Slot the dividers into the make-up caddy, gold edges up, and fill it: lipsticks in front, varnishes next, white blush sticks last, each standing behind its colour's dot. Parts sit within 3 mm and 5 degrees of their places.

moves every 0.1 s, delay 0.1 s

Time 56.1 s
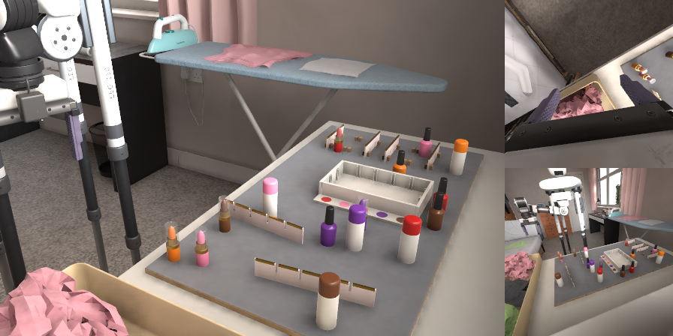C525 R419577410499600500576500565110e337531444

hold
B501502500
B502505500
B505511500
B507517500
B510522500
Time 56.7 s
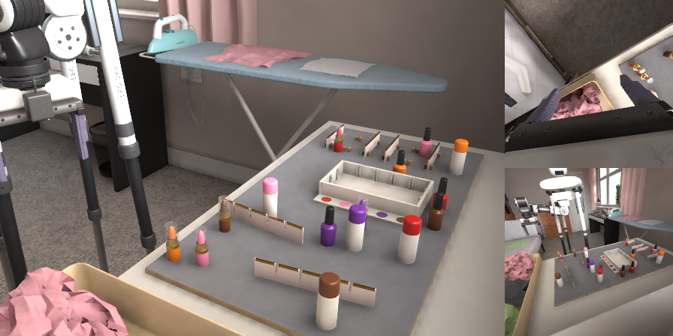C525 R422577411500600500576500565110e339531444

B512527500
B514531500
B515535500
B517538500
B518540499
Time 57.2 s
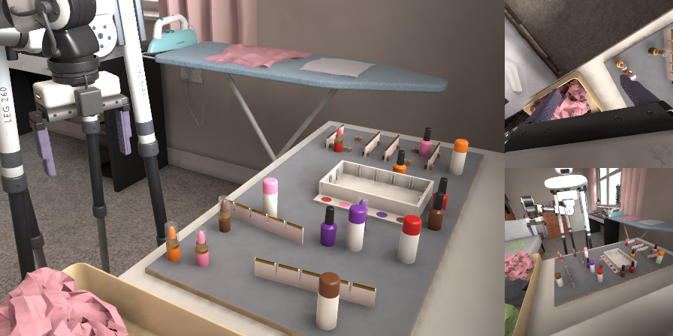C525 R437577415499600500576500565110e355531449

B519542499
B519543500
B519543500
B518542500
B518541500
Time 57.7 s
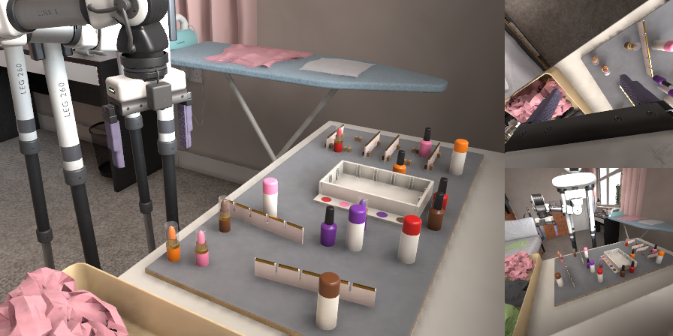C525 R460577423499600500576500565110e378531457

B517539500
B516536500
B514532500
B513528500
B511524500
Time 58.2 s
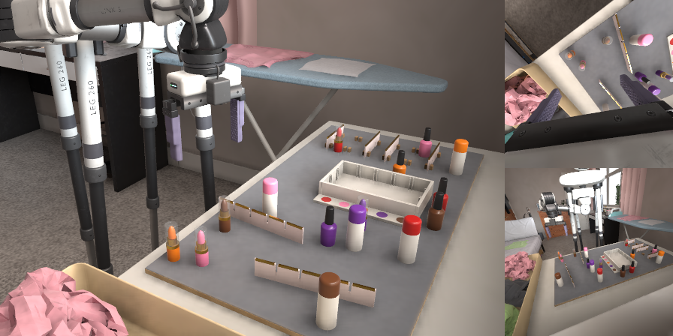C525 R483577430499600500576500565110e399531463

B508519500
B506514500
B504508500
hold
hold
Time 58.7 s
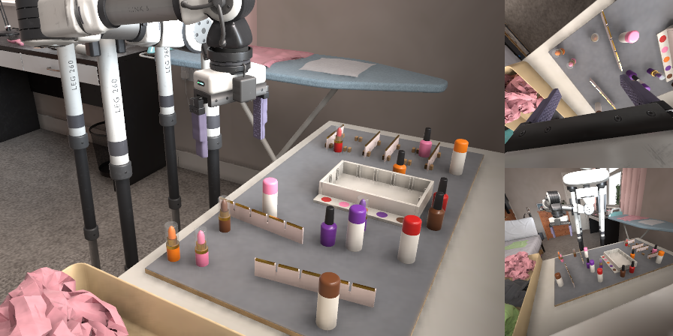C525 R491577432499600500576501565110e409531466

hold
hold
hold
R508499493500496500500
R518498485500492500460
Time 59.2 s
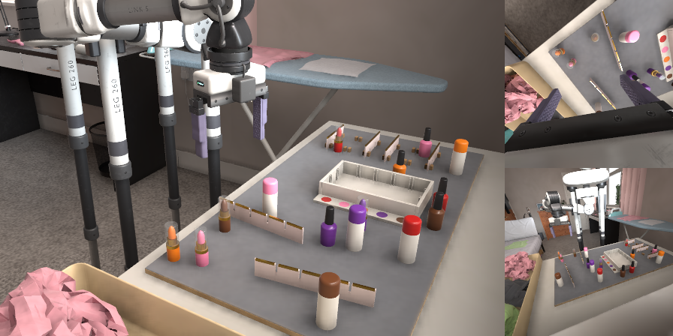C525 R491577432499600500575500566110e409531466

R529499476500488500460
R537500470499484500460e538500478
R540503467499483500500e543501478
R540507466499483499500e544504480
R538516468499483499460e542508483
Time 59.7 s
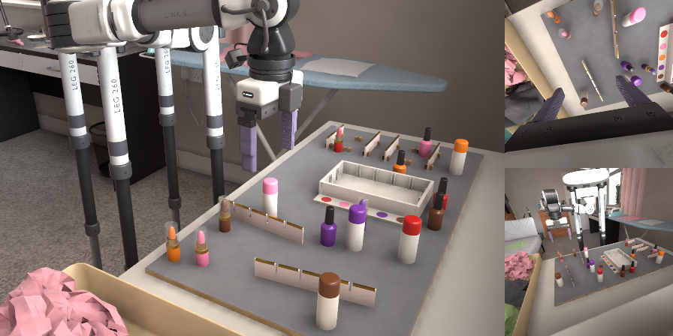C525 R509578418499600500556500583089e426532456

R533526472499485500460e536514487
R523538481499490500460e525518491
R512547490499495499460e511522495
R504552496499498499465e501527498
R501552498e499527499
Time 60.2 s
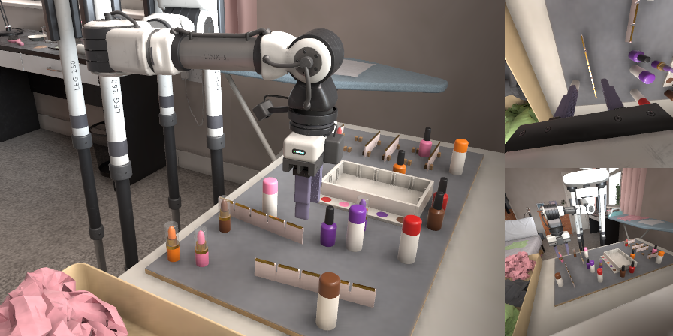C525 R521596407500600500539500592037e442540450

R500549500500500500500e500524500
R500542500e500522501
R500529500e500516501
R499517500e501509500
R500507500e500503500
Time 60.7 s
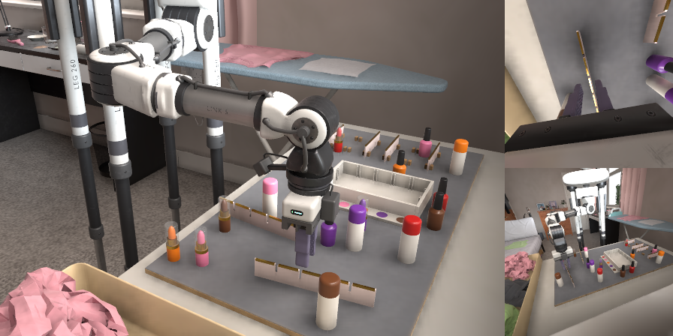C525 R521617407500600500539500592024e442552450

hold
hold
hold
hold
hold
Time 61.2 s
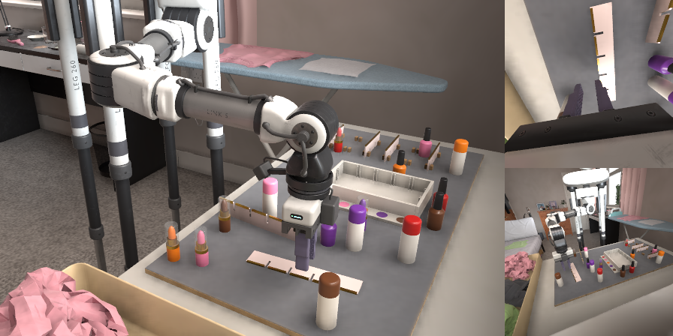C525 R521618407500600500539500592024e442553450

hold
hold
R497494505
R493489512500501500500
R489492520500503500500
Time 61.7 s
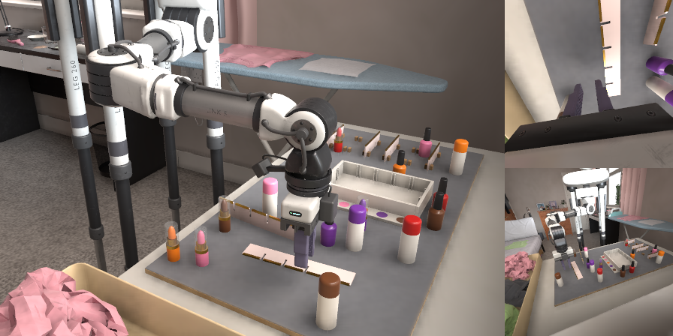C525 R520617409500600500539500592024e441552450

R487500525500504500500
R491508517
R496510506e495503502
R500507501
hold
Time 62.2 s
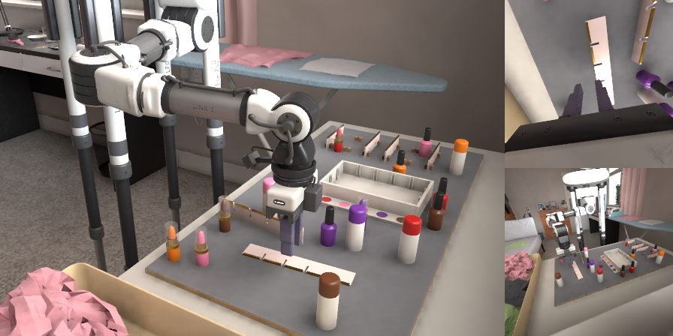C525 R516618416500600500543500590024e434553452

hold
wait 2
R498501506500501500500
R497502512
R497506514
R497511512
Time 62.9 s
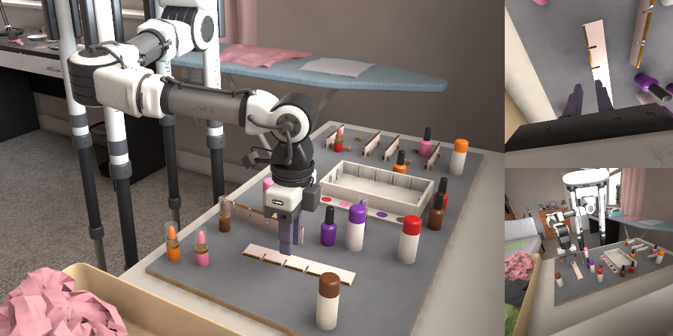C525 R516619419500600500543500590024e432553453

R498516507
R499518502e499507501
R500514500e501504500
R500508500
hold
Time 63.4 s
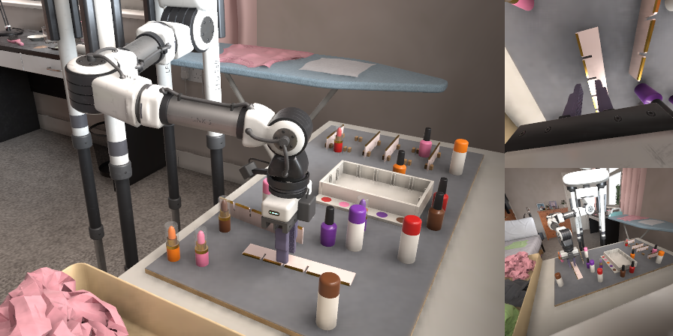C525 R515626422500600500543500590024e431557454

R500501500
R500500499500500500476
hold
hold
hold
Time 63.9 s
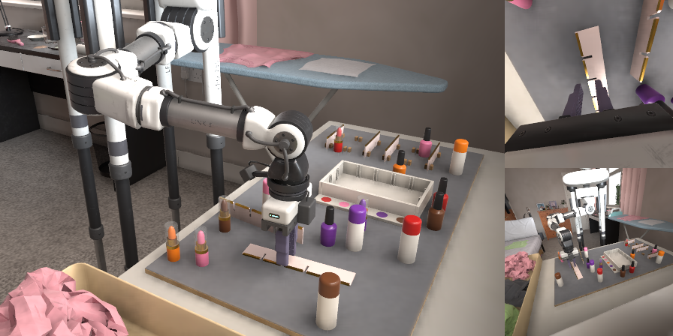C525 R515627422500600500543500590024e431557454

hold
hold
hold
hold
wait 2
R500491500
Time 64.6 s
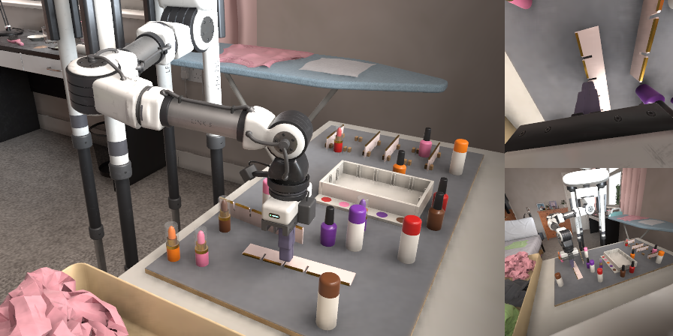C525 R515627422500600500543500590000e431557454

R500481498500500500524
R499473492
R498472485
R498482477e506489497
R497496473e508496497
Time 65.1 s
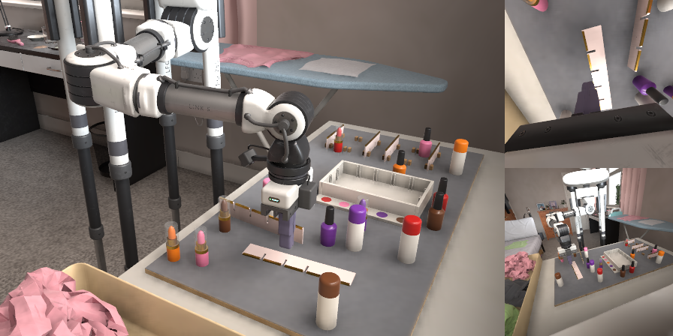C525 R514617419500600500543500590000e431553453

R498507481e506501498
R499510493
R500507500
hold
hold
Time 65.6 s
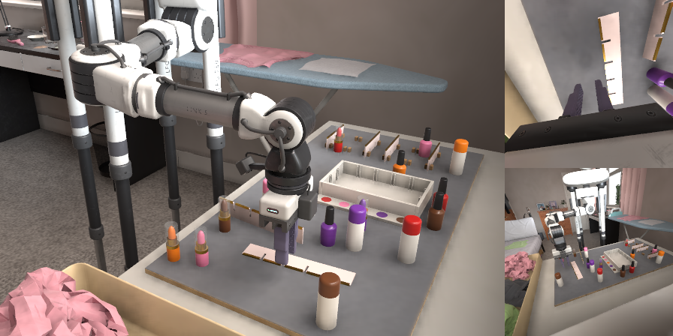C525 R514618411500600500543500590024e434553452

hold
R501494502
R503489507500500500530
R508489517
R512493525
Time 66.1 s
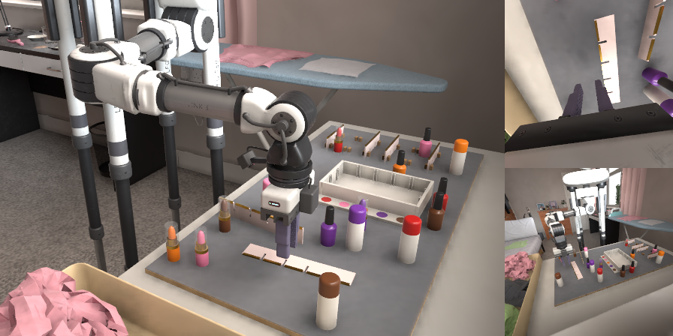C525 R514616414500600500543500590024e433552452

R514498527
R512503524e503500499
R507508515e503500499
R502510505
R500507500
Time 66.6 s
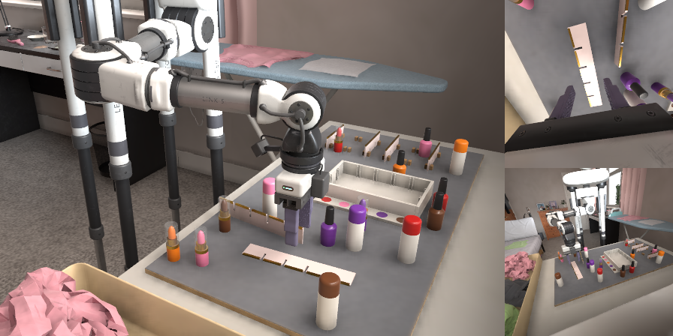C525 R520617424500600499543501590054e434551452

R500503500
hold
R500500500
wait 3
R499500499
hold
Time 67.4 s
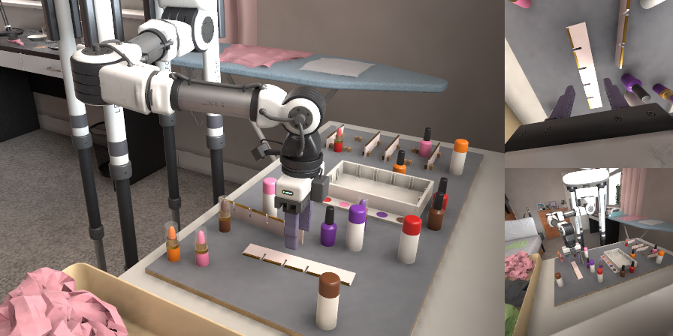C525 R520618424500600500543500590054e434552452

hold
hold
R500510499
R499521498
R500530499
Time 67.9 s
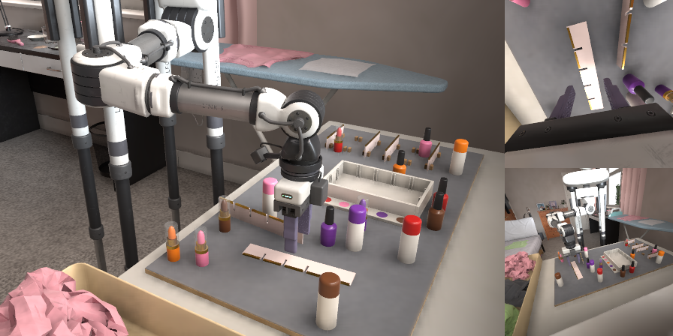C525 R520621424500600500543500590054e434553452

R500531499
R500521500
R500510500
R500504500
R500503500
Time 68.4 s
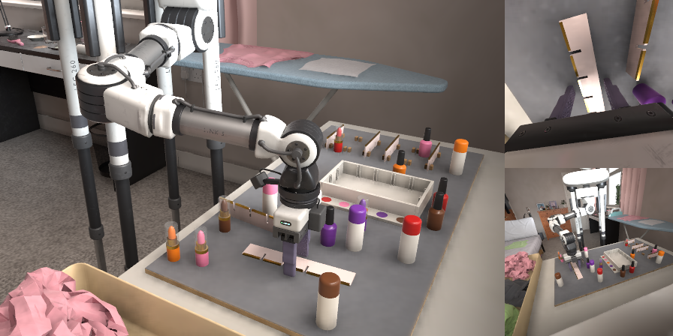C525 R520632424500600500543500590054e435560453

R500503500e499498500
hold
hold
R500502500
R500501500500500500475
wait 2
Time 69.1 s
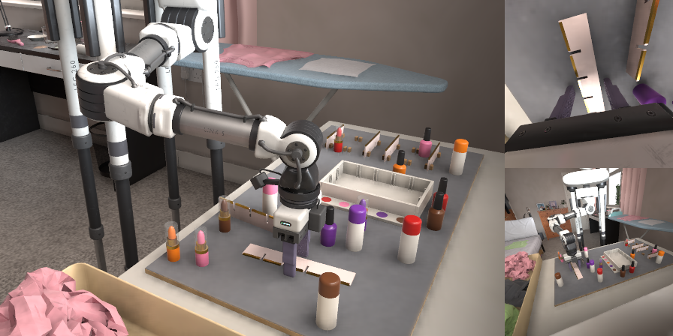C525 R520632424500600500543500590054e435560453

hold
hold
hold
hold
R500501500500500500493
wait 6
R500489500
R500475501
